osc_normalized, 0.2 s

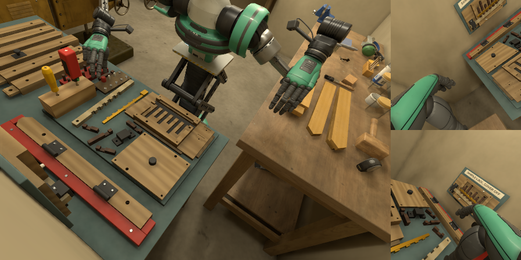R 500 -163 978, 40 29 -87, 71 50 49, 96, tips 15 -12 123, 23 106 124, 6 106 125, -10 39 71, -22 38 64. L 314 441 1141, 0 0 -100, -100 1 0, 96, tips 15 12 123, 21 -106 124, 4 -106 125, -13 -107 122, -28 -104 102. Base. Camera 907 410 1515, -61 -20 -77, -54 82 21

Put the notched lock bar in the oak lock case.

[-0.003, 0.002, -0.008, -0.011, 0.008, 0.014, -1.00, 0.001, 0.018, 0.003, 0.004, -0.035, 0.007, 0.004, -0.019, 0.000, -0.001, 0.007, -0.027, -0.001, 0.004, -0.020, 0.000, 0.000, 0.000, 0.000, 0.000, 0.000, -1.00, 0.000, 0.000, 0.000, 0.000, 0.000, 0.000, 0.000, 0.000, 0.000, 0.000, 0.000, 0.000, 0.000, 0.000, 0.000, 0.000, 0.000, 0.000]
